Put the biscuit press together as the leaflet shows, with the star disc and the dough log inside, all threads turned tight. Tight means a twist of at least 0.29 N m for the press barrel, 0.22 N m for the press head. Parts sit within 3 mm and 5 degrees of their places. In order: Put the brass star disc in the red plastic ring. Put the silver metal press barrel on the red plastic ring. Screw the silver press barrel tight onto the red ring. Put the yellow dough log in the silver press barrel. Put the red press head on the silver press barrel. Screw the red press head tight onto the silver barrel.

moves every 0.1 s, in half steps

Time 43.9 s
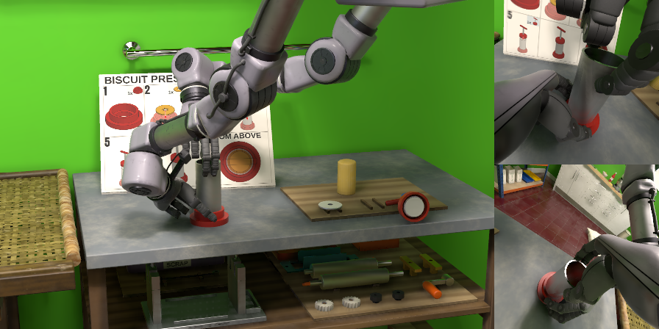C515 R474612669500600500512500401050t515513625i523578625m505577626r489540566l473538559e539556667 L473638670570568520530497405061t515492624i524419625m505413625r488457555l472460551e494557595

R503502499500602500500t501509499i500496500m500497499r500500498l500500499
R503502499500612500500t502517498i499493499m500494498r500500497l500500497
R501502498500616500500t502518497i499491499m500492498
R501500498499614502500t502518497i499490499m500491498r500500497
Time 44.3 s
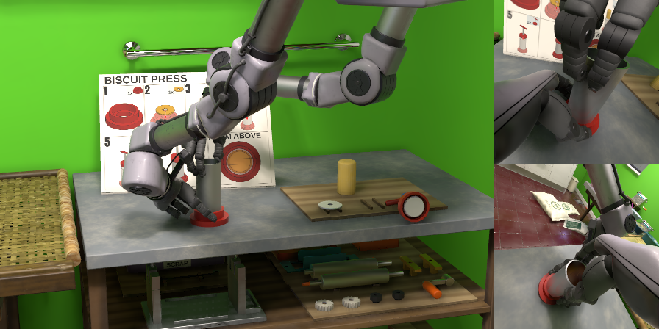C515 R474612669501600500438501422047t514515624i523578625m505577625r489540563l473538557e557566661 L473638670570568520530497405061t515492624i524419625m505413625r488457555l472460551e494557595

R501500498499612502500t502518497r500500497l500500498
R501500498499616502500l500500498
R501500498501590503500m500491498r500500497l500500498
R501500498502548501500t503518497l500500498
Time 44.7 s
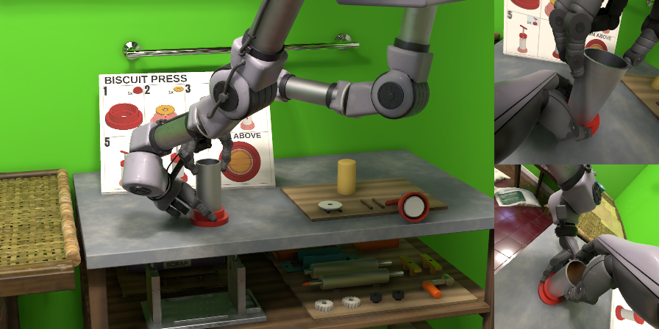C515 R474613669500600499402500480047t514516624i523578626m505577625r489540560l473538555e571570648 L473638669570568521531497405061t515492624i524419625m505413625r488457555l472460551e494557595

hold
Ri499490498r500501498l500501498
hold
Rt501509499i500495499m500495499r500500499
R500500500500498500500t499500500i500500501m500500501r500499501l500499501
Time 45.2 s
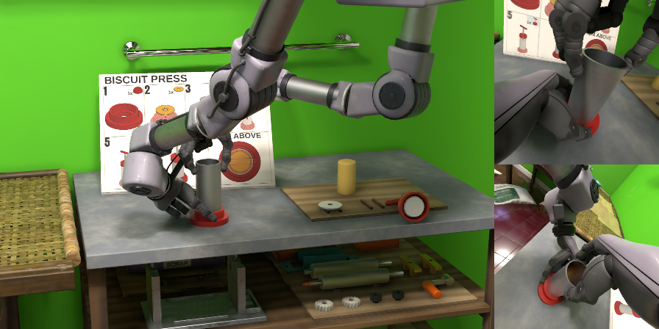C515 R474613669500600500402500482047t514515624i523578625m505577625r488541557l473539552e571570646 L473638669570568520530497405061t515492624i524419625m505413625r488457555l472460551e494557595

R500500500500472500500t500499500i500501500m500501500
R503500499500430500500i500501500
R502500501500400500500t500499500i500501500m500501499
R499500502500386500500i500501500m500501500
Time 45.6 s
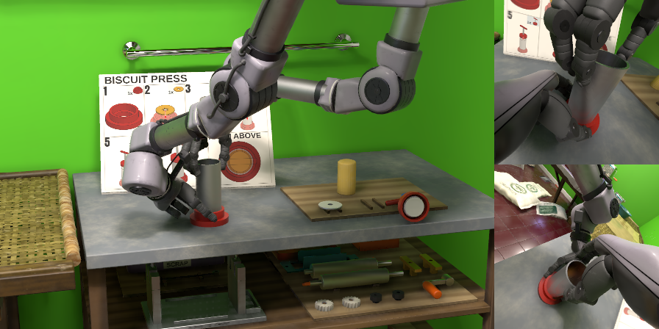C515 R474613669500600501424501435051t514513624i523580626m505579625r489540558l473537554e565569655 L473638669570568521531497405061t515492624i524419625m505413625r488457555l472460551e494557595

R500500500498384499500t500496500i500505500m500505500r500500501
R500500500498384499500i500504500r500500504l500500503
R500498500498384499500m500503500r500500505l500500504
R500498500498382499500t501499500r500500505l500500504
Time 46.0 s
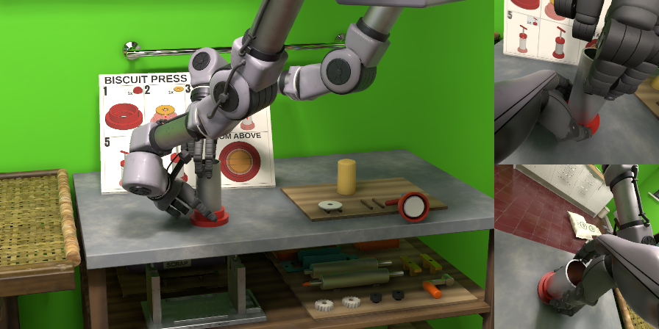C515 R474613669499600500496500400059t514510624i524583626m505584625r489540563l473537557e547561666 L473638669570568521531497405061t515492624i524419625m505413625r488457555l472460551e494557595

R501498498498406499500t501500500r500500504l500500503
R501498498498452499500l500500502
R503500499501488498500
hold
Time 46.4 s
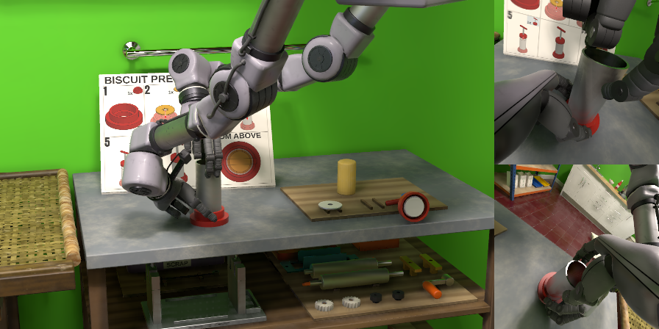C515 R474612669500600500528500404059t515510624i524583626m505584625r489540566l473537559e538555668 L473638669570568521531497405061t515492624i524419625m505413625r488457555l472460551e494557595

hold
Rt500504500i500498500m500496500
R500502500500504500500t500507500i499494500m500493500
Rt500505500i499491500m500495500
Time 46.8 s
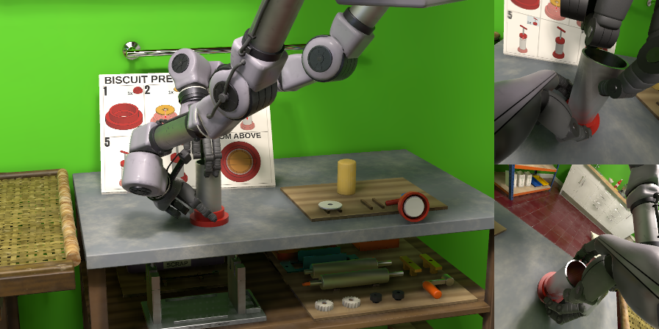C515 R474613669500600500526500404051t515514624i523580626m505579625r489540566l473537559e538555668 L473638669570568521531497405061t515492624i524419625m505413625r488457555l472460551e494557595

R501500498500512500500t500504500i500495500m500495500
R501500498500548500500t500502500i500499500m500498500
R500502500500588500500t501509499i500497499m500496499r500500499l500500499
R502502501500608500500t502516498i499493499m500494498r500500497l500500497
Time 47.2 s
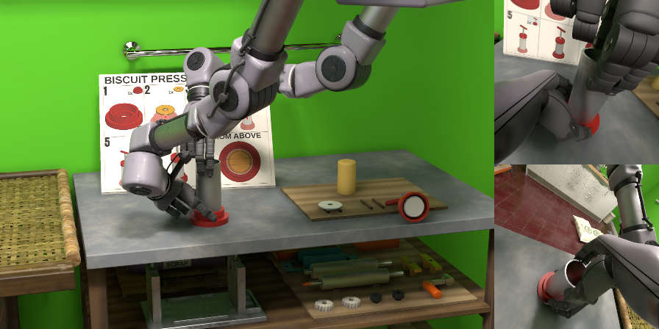C515 R474613669500600501484501401048t514515624i523578626m505577625r489540565l473537559e545560666 L473638669570568521530497405061t515492624i524419625m505413625r488457555l472460551e494557595

R503502499500616500500t502518497i499491498m500492497
R503502499499616502500t502519497i499490499m500491498r500500497
R502502497499616502500t502518497r500500497l500500498
R502500497499616502500t503518497l500500498
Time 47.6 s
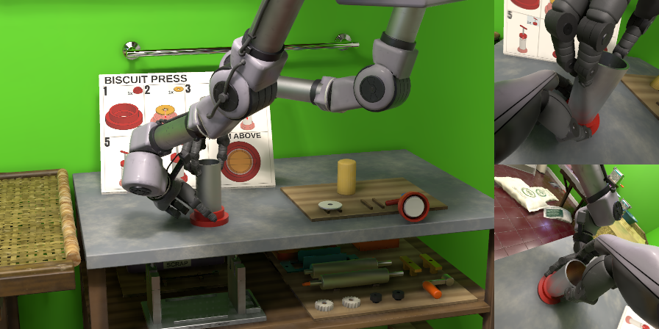C515 R474613669501600500417501445047t514516624i523578626m505577625r489540561l473537555e563568657 L473638669570568520530497405061t515492624i524419625m505413625r488457555l472460551e494557595

R501500498499608502500r500500497l500500498
R501500498499568502500r500501497l500501498
R501500498502528501500
hold
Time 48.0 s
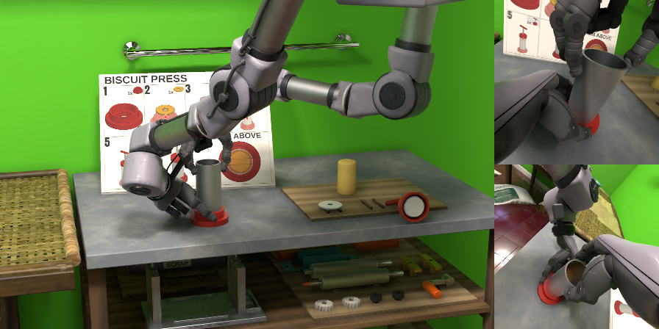C515 R474613669500600500402500482047t514516624i523578626m505577625r488541558l473538553e571570646 L473638669570568520530497405061t515492624i524420625m505413625r488457555l472460551e494557595

Rr500501498l500501498
R501500498500500500500t503514498i499493499m500493498
Rt501505500i500498500m500498500r500499500l500499500
R501500498500490500500t500499500i500501500m500501500r500499501l500499501
R499500497500452500500
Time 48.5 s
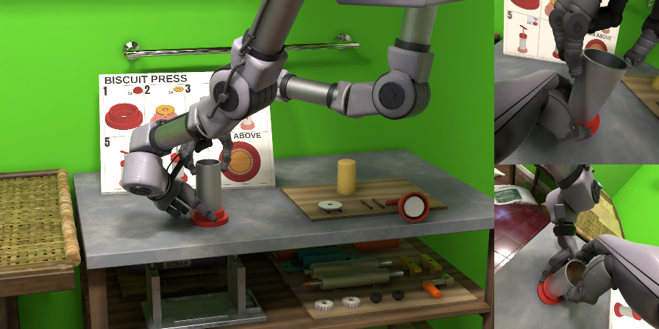C515 R474613669500600500403500475050t514514624i523579626m505578626r488541557l473538552e571570647 L473638669570568521531497405061t515492624i524419625m505413625r488457555l472460551e494557595

R501502498500410500500t500499500i500501500m500501500
R499500502500390500500i500501500m500501500
R499500502498386499500t500498500i500503500m500503500
R499498502498382499500t500496500i500504500m500505500r500500503l500500502
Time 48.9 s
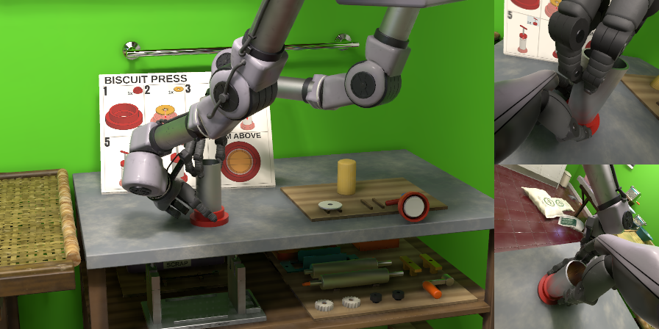C515 R474613669500600501447500415054t514512624i524581626m505581626r488541558l473538553e559567660 L473638669570568521531497405061t515492624i524419625m505413625r488457555l472460551e494557595

R500498500498382499500m500504500r500499505l500500504
R500498500498382499500t501499500m500502500r500499506l500499505
R501500498498392499500r500500505l500500504
R500498500500432500500l500500503
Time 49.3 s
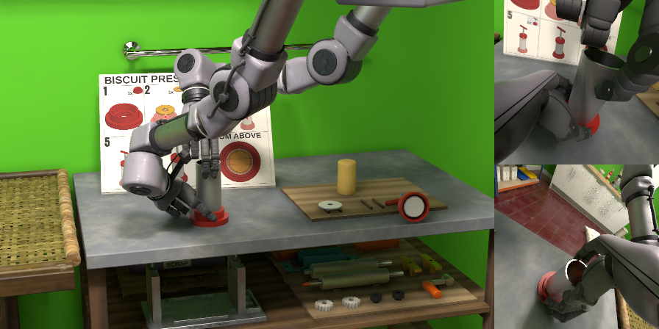C515 R474613669499600500523500403058t515510624i524583626m505583626r489540564l473538558e540557667 L473638669570568521531497405061t515492624i524419625m505413625r488457555l472460551e494557595

R501498498501472498500r500500502
hold
hold
R500500500500502500500t500502500i500499500m500498500
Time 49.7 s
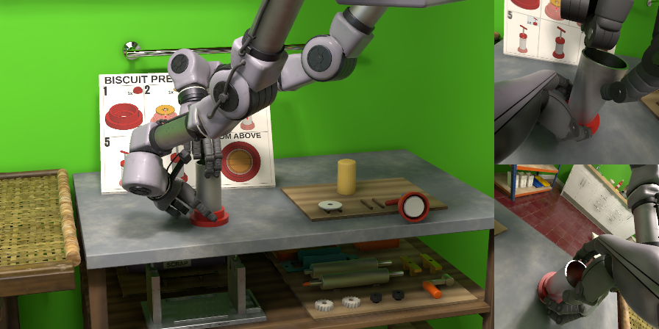C515 R474613669500600500528500404058t515510624i524583626m505583626r489540566l473538559e537555668 L473638669570568521531497405061t515492624i524419625m505413625r488457555l472460551e494557595

R500502500500504500500t500505500i500496500m500495500
R502502501500504500500i499493500m500495500
R502500501500512500500t500505500i500496500m500495500
R503500499500548500500t500499500i500495500m500495500
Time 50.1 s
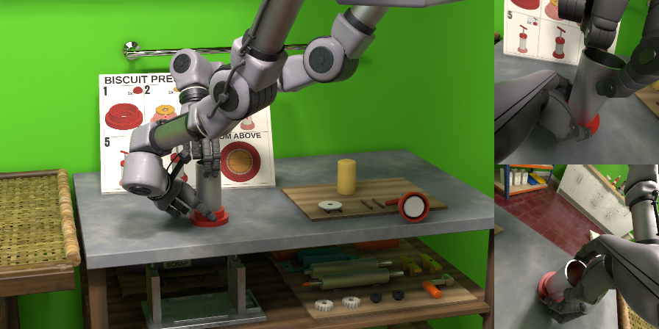C515 R474613669500600500520500402050t515514625i523579626m505578626r489540566l473538559e538556668 L473638669570568521531497405061t515492624i524419625m505413625r488457555l472460551e494557595

R503502499500588500500t500502500i500498500m500498500
R504502501500608500500t501509499i500495499m500496499r500500499l500500499
R502502501500616500500t502517498i500493499m500493498r500500497l500500497
R500502500499616502500t502518497i499491498m500492497
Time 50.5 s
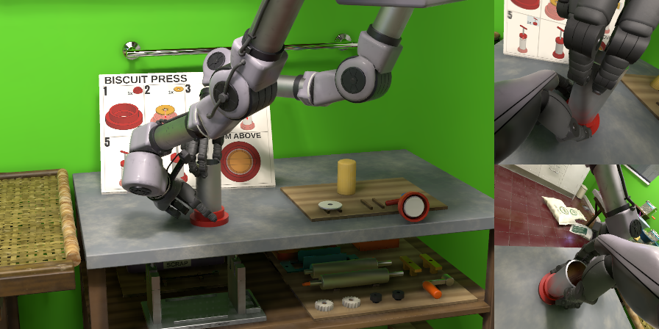C515 R474613669501600500446501416047t515515624i523578626m505577626r489540564l473538557e554565663 L473638669570568521531497405061t515492624i524419625m505413625r488457555l472460551e494557595

R500500500499614502500t502518497i499489498m500490497r500500497
R501500498502616501500r500500497l500500498
R500500500502610501500l500500498
R500498500501570503500i499490499r500500497l500500498
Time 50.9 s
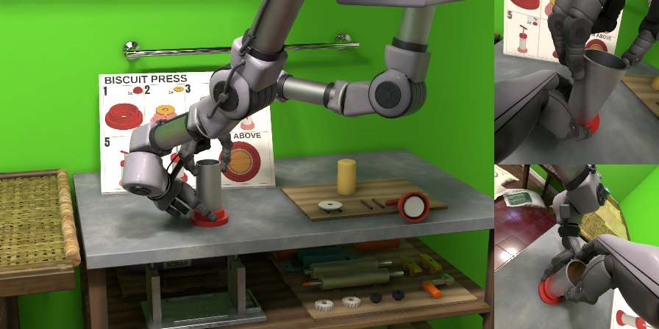C515 R474613669501600500403501477047t514516624i523577625m505577625r489540560l473538555e570570649 L473638669570568521531497405061t515492624i524419625m505413625r488457555l472460551e494557595

R502498501501528503500r500501497l500501498
hold
Rr500501498l500501498
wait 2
Rr500501499l500501499
hold
R499498502
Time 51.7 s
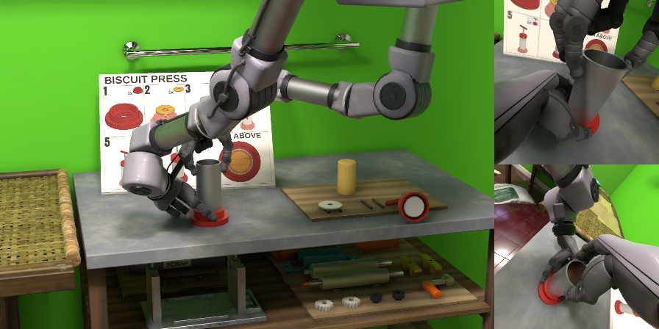C515 R474613669500600500402500482047t515516624i523578626m505577625r488542556l472540551e571570646 L473638669570568521531497405061t515492624i524419625m505413625r488457555l472460551e494557595

hold
hold
R500498500500498500500t502514498i499492499m500493499r500501500
R500498500500490500500t500505500i500497500m500498500r500501500
R500498500500452500500t500499500i500501500m500501500r500499500
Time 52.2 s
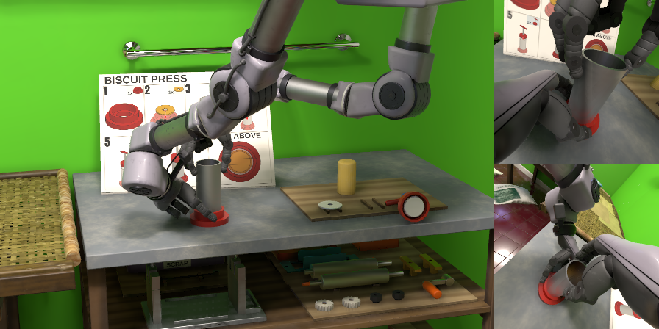C515 R474613669500600500402500480048t515515624i523578626m505577626r488543556l472540551e571570647 L473638670570568521531497405061t515492624i524419625m505413625r488457555l472460551e494557595

R502500501500410500500r500499500
R501500503500388500500t500499500i500501500
R500500500498384499500i500501500m500501500
R501500498498384499500t500497500i500503500m500503500
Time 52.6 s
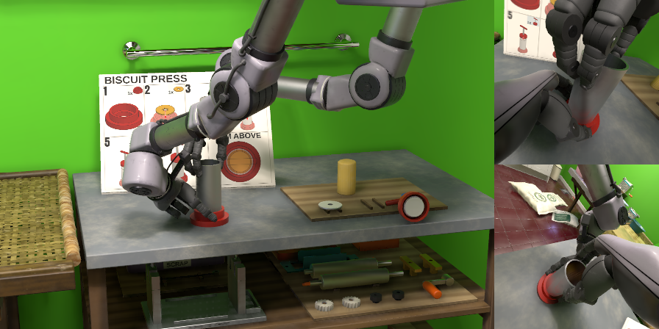C515 R474613670500600501439501421051t515513625i523580626m505579625r488542556l472540551e559567660 L473638670570568521531497405061t515492624i524419625m505413625r488457555l472460551e494557595

R503500499498384499500t499496500i500504500m500505500
R501500498498382499500m500503500
R501498498499392497500t500499500m500502500r500499504l500499503
R501498498499430497500r500499505l500499504
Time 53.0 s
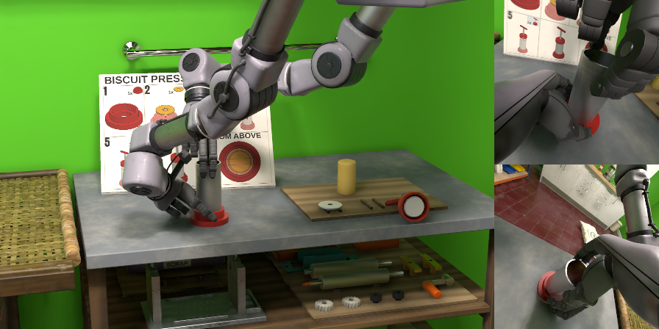C515 R474613670499600501515501401059t514510625i524584626m505583625r488542557l472540552e540557667 L473638670570568521531497405061t516492624i524419625m505413625r488457555l472460551e494557595

R502500497499470497500r500498506l500499505
R504502498r500499506l500499504
Rl500499504
Rt500502500i500499500m500498500r500500503
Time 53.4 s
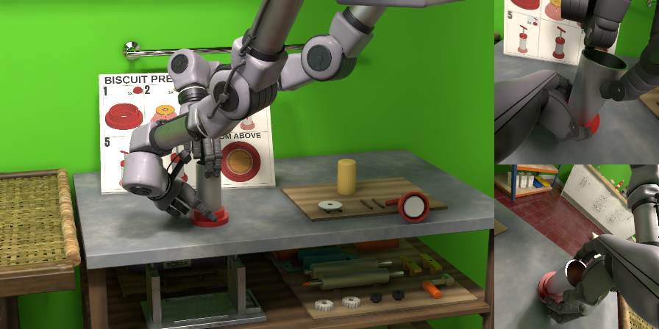C515 R474613670500600500528500404058t515510624i524584626m505583625r489540565l473538558e537555668 L473638670570568521531497405061t515492624i524419625m505413625r488457555l472460551e494557595

R501500498500502500500t500505500i500496500m500495500
R501500498500504500500t500508500i499492500m500495500
R503502499500504500500t500504500i499494500m500495500
R503502499500504500500t500499500i500495500m500495500
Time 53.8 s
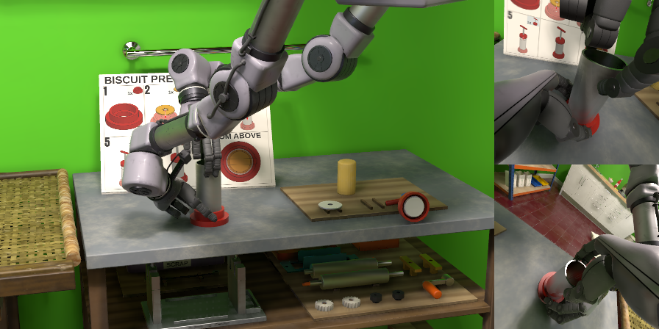C515 R474613669500600500526500404049t514514625i523579626m505579625r489540566l473538559e538555668 L473638670570568521531497405061t516492624i524419625m505413625r488457555l472460551e494557595

R501502498500506500500t501502500i500498500m500498500
R500500500500512500500t501510499i500495499m500497499r500501498l500500499
R502500501500548500500t502518497i499493498m500494498r500500497l500500497
R502502501500588500500t502519497i499491499m500493498
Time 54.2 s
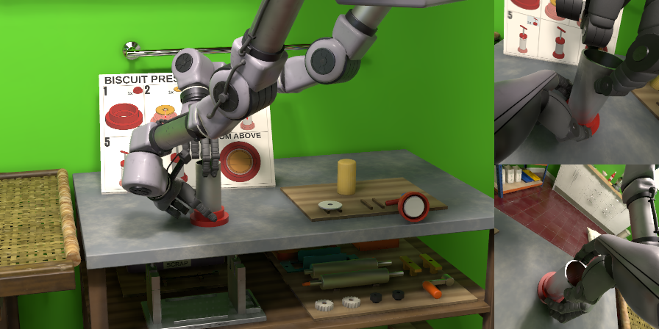C515 R474613669500600501512501401048t514515624i523578625m505577625r489540564l473538558e541557667 L473638670570568521531497405061t515492624i524419625m505413625r488457555l472460551e494557595

R503502499500610500500t502519497i499490499m500491498r500500497
R503502499500612500500t503518497i499489499r500500497l500500498
R503502499499614502500l500500498
R503502499499614502500r500500497l500500498
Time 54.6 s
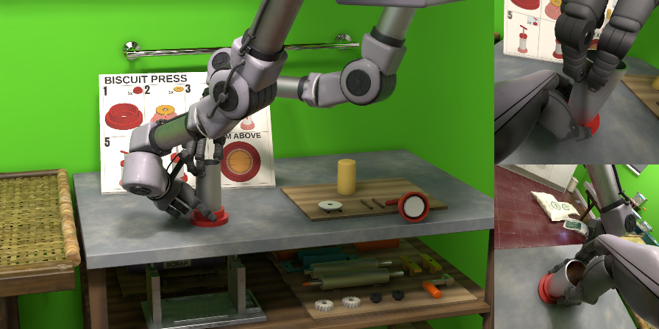C515 R474613669501600500437501422047t514516624i523578626m505577625r489540561l473538555e559567660 L473638670570568521531497405061t515492624i524419625m505413625r488457555l472460551e494557595

R502502497500614500500l500501498
R502500497502608501500
R503500499502568501500r500501498l500501498
hold
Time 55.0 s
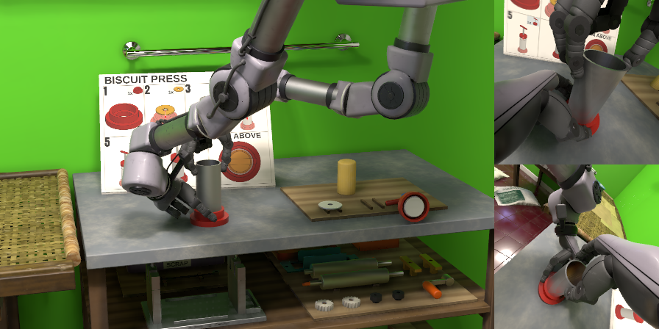C515 R475613669500600500402500480047t514516624i523578626m505577625r488540558l473539553e571570647 L473638669570568521531497405061t515492624i524419625m505413625r488457555l472460551e494557595

R500500500
Rr500501499l500501499
R501500498500502500500
hold
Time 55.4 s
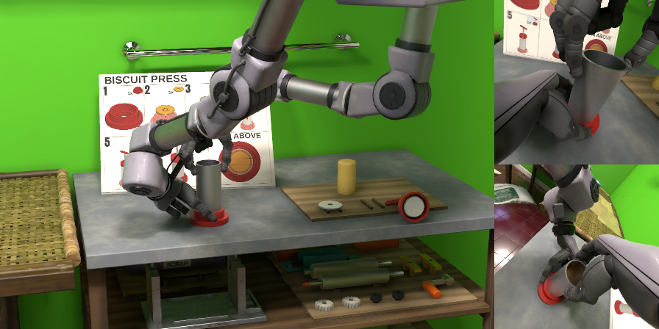C515 R474613669500600500402500482047t514516624i523578626m505577625r488542556l472540551e571570646 L473638669570568521530497405061t515492624i524419625m505413625r488457555l472460551e494557595

R501500498500500500500t501509499i500495499m500495499
R500500500500496500500t501500500i500500501m500499500l500499500
R500500500500472500500t500499500i500501500m500501500
R501502498500430500500
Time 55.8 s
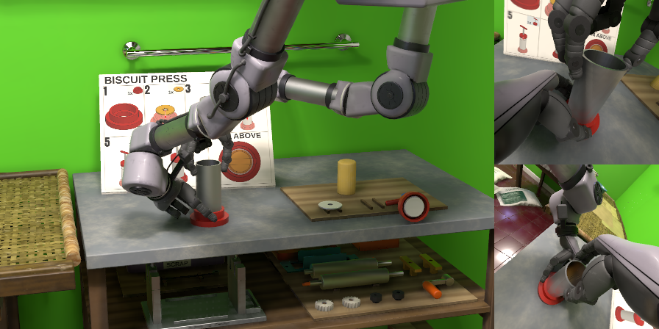C515 R474613669500600500405500469050t515514624i523579626m505579625r488542556l472539551e570570648 L473638669570568521531497405061t515492624i524419625m505413625r488457555l472460551e494557595

R502502501500398500500t499500500i500501500m500501500
R501500503500386500500t500499500m500501500
R499498502498384499500t500496500i500505500m500505500r500499501l500500501
R500498500498382499500m500505500r500499505l500499504
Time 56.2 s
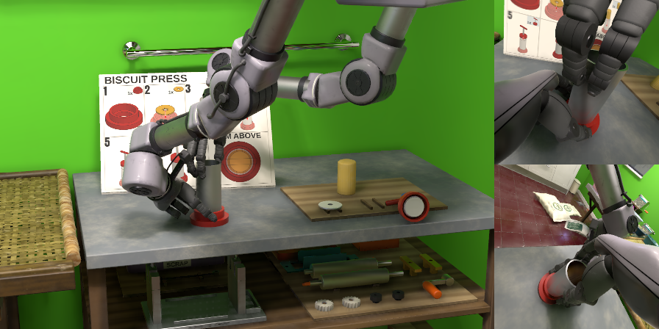C515 R474613669500600501457500410056t514511624i524582626m505582626r488541557l473539552e557566662 L473638669570568521531497405061t515492624i524419625m505413625r488457555l472460551e494557595

R500498500498384499500i500503499m500503500r500499505l500499505
R501498498498384499500t500499500r500499506l500499505
R501498498498408499500r500499505l500500504
R501498498499454497500l500500503
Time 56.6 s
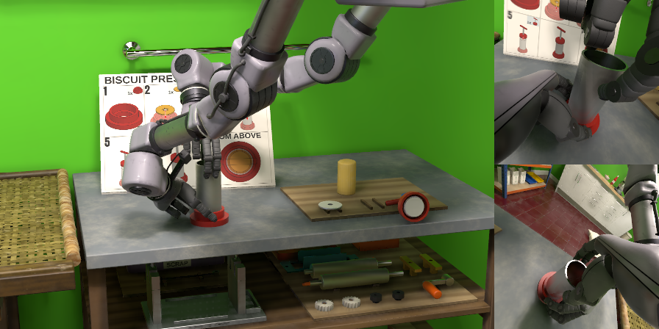C515 R474613669499600500526500404059t514510624i524584625m505584626r489540564l473538558e539556668 L473638669570568521531497405061t516492624i524419625m505413625r488457555l472460551e494557595

R501500498501488498500r500500502
Rt501501500
R500500500500500500500r500500501
hold
Rt500503500i500496500m500496500
R502502501500502500500t500507500i499493500m500493500
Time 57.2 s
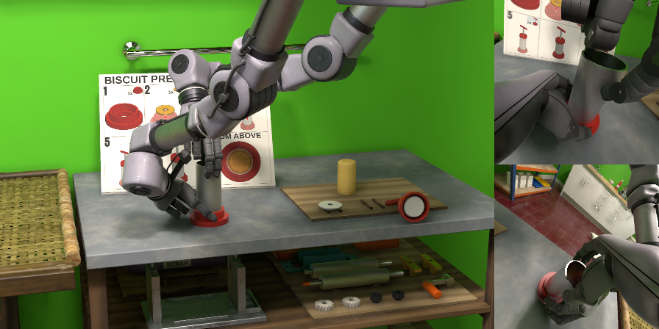C515 R474613669500600500528500404057t515511624i524583625m505583626r489540566l473538559e537555668 L473638669570568521531497405061t515492624i524419625m505413625r488457555l472460551e494557595

R502502501500504500500t500505500i499495500m500495500
R500500500500506500500t500504500i500495500m500495500
R500500500500528500500t500502500i500499500m500498499
R500500500500570500500t501509499i500496500m500495499r500500498l500500499
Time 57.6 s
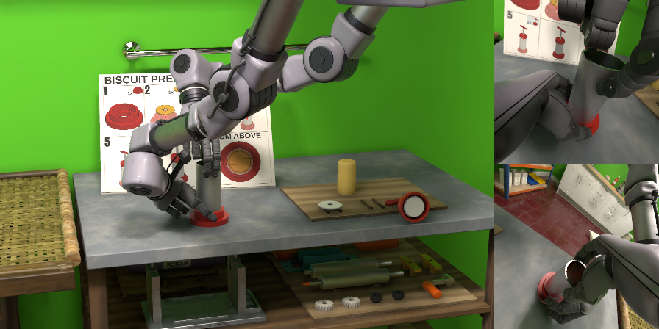C515 R474613669500600500519500402050t515514625i523579625m505578626r489540566l473538559e539556668 L473638669570568521531497405061t515492624i524419625m505413625r488457555l472460551e494557595

R502502501500600500500t502516498i499493499m500493498r500500497l500500497
R503502499500612500500t502517497i499491499m500492498
R503502499500616500500t502518497i499490499m500490498r500500497
R503502499500616500500r500500497l500500498
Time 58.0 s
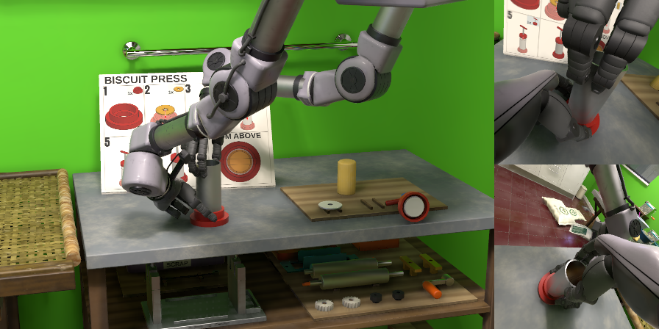C515 R474613669501600500446501416047t514516624i523578625m505577625r489540563l473538556e557566662 L473638669570568521530497405061t515492624i524419625m505413625r488457555l472460551e494557595

R503502499500614500500l500500498
R501502498502614501500r500500497l500500498
R503500499502588501500l500501498
R503500499501546503500t503518497m500491498r500501497l500501498
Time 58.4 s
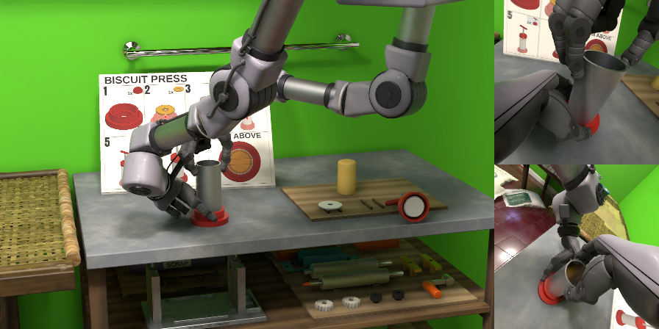C515 R474613669500600500403500476047t514516624i523578625m505577625r489540559l473538554e571570648 L473638669570568521531497405061t515492624i524419625m505413625r488457555l472460551e494557595

hold
Rr500501498l500501498
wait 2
Rr500501499l500501499
R501502498
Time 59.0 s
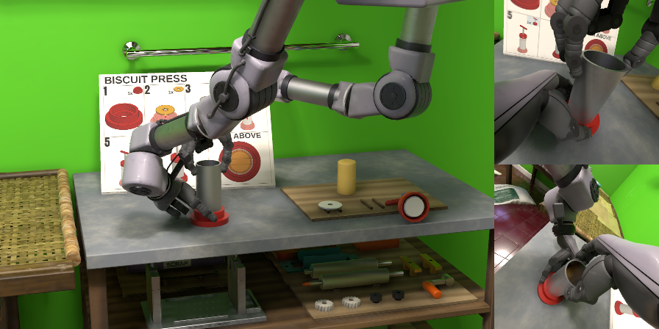C515 R474613669499600500402499482047t515516624i523578625m505577625r488542556l472540551e572570646 L473638669570568521530497405061t515492624i524420625m505413625r488457555l472460551e494557595

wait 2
Rt501509499i500495499m500495499
R501502498501490498500t500499500i500499500m500499500
R501502498501452498500i500501500m500501500
R501502498500410500500
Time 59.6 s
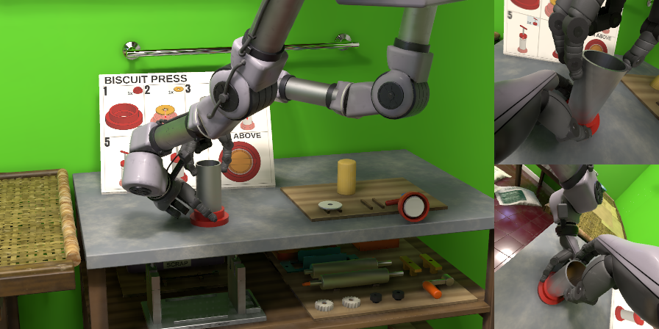C515 R474613669500600501405500468050t515514624i523579625m505578626r488542556l472540551e570570649 L473638669570568521531497405061t516492624i524419625m505413625r488457555l472460551e494557595

R502500501498390499500t500499500i500501500m500501500
R501500503498386499500i500502500m500501500
R499498502500386500500t500496500i500505500m500505500r500500501l500500501
R500498500500386500500i500504500r500499505l500499504
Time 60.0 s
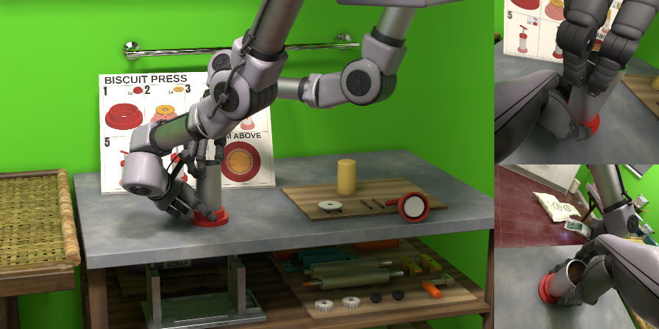C515 R475614669500600501456501410054t515512624i524581626m505581626r488542556l472540551e555565663 L473638669570568521531497405061t516492624i524420625m505413625r488457555l472460551e494557595

R500498500498382499500i500502500m500503500
R500498500498392499500t500499500r500499505l500499504
R500498500498430499500r500499505l500499504
Rr500499505l500499504
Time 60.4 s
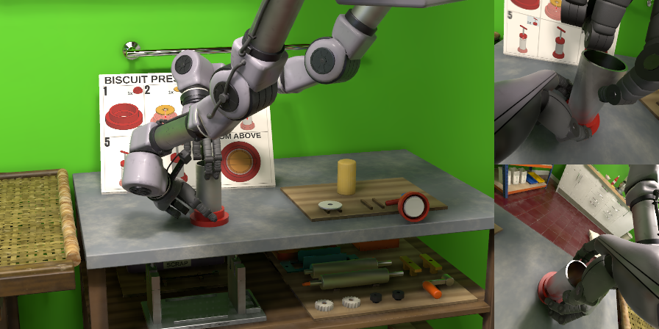C515 R474613669499600500526500403059t515510624i524583626m505584626r489540563l473539556e538556668 L473638669570568521531497405061t516492624i524419625m505413625r488457555l472460551e494557595

Rl500499503
Rl500499502
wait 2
R500500500t500504500i500497500m500496500
R500500500500502500500t500507500i499493500m500495500
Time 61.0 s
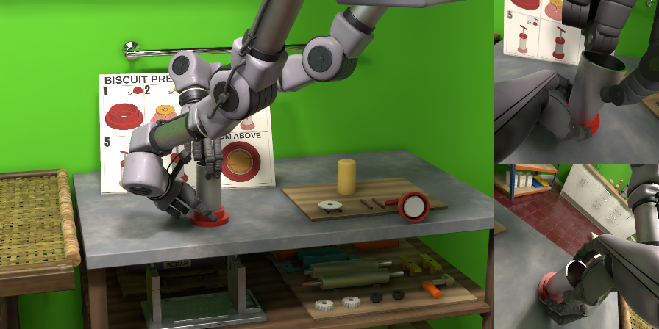C515 R475613669500600500528500404058t515510624i524583626m505583626r489540566l473538559e538555668 L473638669570568521531497405061t515492624i524419625m505413625r488457555l472460551e494557595

R500500500500504500500t500506500i500495500m500495500
R500500500500512500500t500499500i500495500m500494500
R500500500500548500500t500499500i500499500m500494500
R500502500500588500500t501504499i500498499m500498499
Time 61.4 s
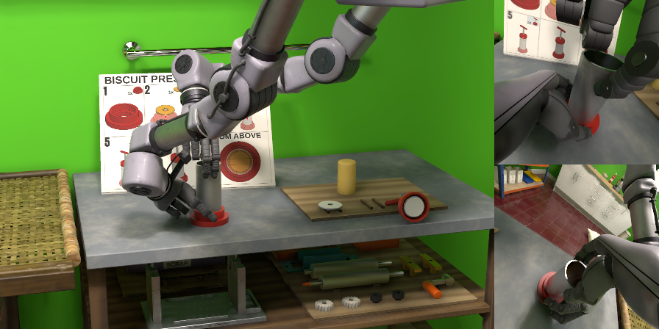C515 R474613669500600500513500401050t514512624i523578626m505577626r489540566l473538559e541557667 L473638669570568521531497405061t515492624i524419625m505413625r488457555l472460551e494557595

R503502502500610500500t501513498i500496499m500497498r500500498l500500498
R502502501500614500500t502518498i499492499m500493498r500500497
R502500501500616500500i499491499m500491498l500500497
R501500498500616500500t502516498i499489499m500490498r500500497
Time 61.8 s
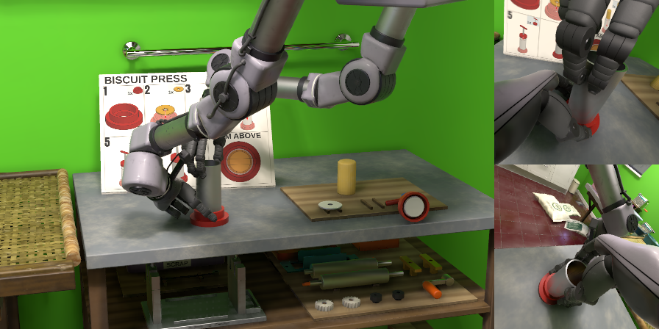C515 R474613669501600500439501421047t514516624i523578625m505577625r489540563l473538557e559567661 L473638669570568521531497405061t515492624i524419625m505413625r488457555l472460551e494557595

R501502498502618501500r500500497l500500498
R503500499501608503500t502517498l500500498
R503500499501570503500r500500497l500500498
hold
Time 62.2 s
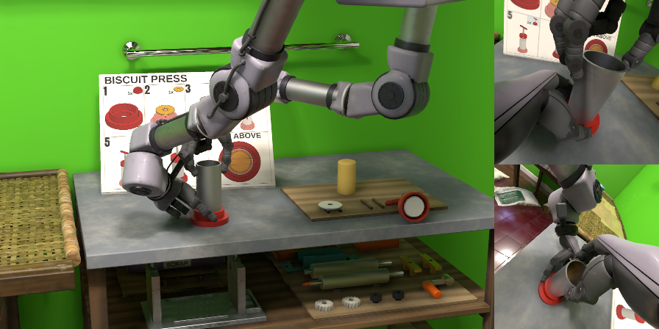C515 R474613669500600499402500480047t514515624i523578625m505577625r489540560l473538555e571570647 L473638669570568521531497405061t515492624i524419625m505413625r488457555l472460551e494557595

Rr500501497l500501498
hold
Rt502513498i499492499m500493498
Rt501504500i500497500m500498500r500499501l500499500
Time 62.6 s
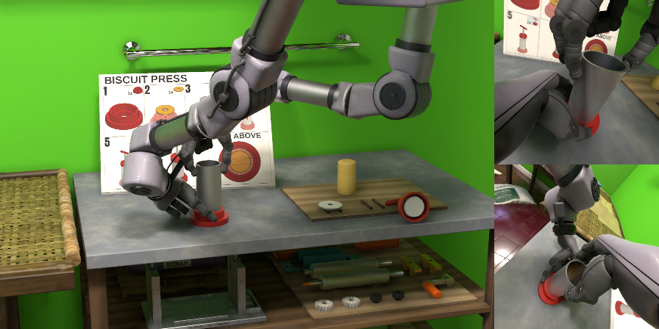C515 R474613669500600500402500482047t514515624i523578625m505577625r488541557l473539553e571570646 L473638669570568521531497405061t515492624i524419625m505413625r488457555l472460551e494557595

R500500500500490500500t500499500i500501500m500501500l500499501
R500500500500452500500 Li499522496m499523496
R502502501500410500500t500499500i500501500m500501500
R502500501500390500500i500501500m500501500
